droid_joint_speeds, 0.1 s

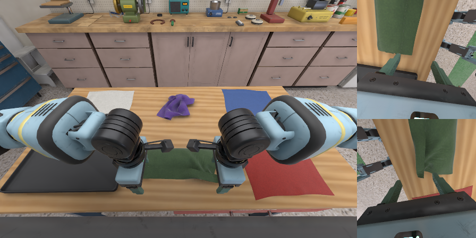R joints 100 36 -86 135 82 -95 9, 316 -118 941, 0 0 -100, 100 0 0, 80. L joints 100 35 -85 134 82 -95 9, 315 107 941, -1 -1 -100, -100 1 1, 80. Torso joints 447. Base. Head 0 49. Camera 168 0 1358, 66 0 -75, 0 -100 0

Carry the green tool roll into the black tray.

[-0.02, -0.02, 0.08, -0.28, 0.00, 0.12, -0.27, 0.24, -0.01, -0.02, 0.07, -0.28, 0.00, 0.10, -0.29, 0.24, 0.000, 0.000, 0.000, 0.00, 0.00, 0.00]
